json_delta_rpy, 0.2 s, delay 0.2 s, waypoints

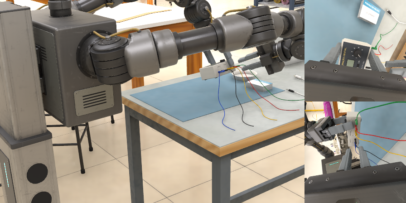R 606 -176 138, -37 84 -40, 30 -30 -91, 20. L 622 -52 109, 30 -29 -91, 12 -93 33, 70. Base. Camera -461 -1241 561, 51 79 -34, 83 -56 -5

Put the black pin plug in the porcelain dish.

{"right": {"position": {"x": 0.1, "y": 0.4, "z": -0.2}, "rotation": {"roll": -0.1, "pitch": 0.0, "yaw": 0.0}}, "left": {"position": {"x": -0.4, "y": -0.5, "z": 1.7}, "rotation": {"roll": -0.5, "pitch": 0.1, "yaw": 0.0}, "grip": 0.54}, "base": {"forward": -0.4, "left": 0.0, "turn_left": 0.0}}
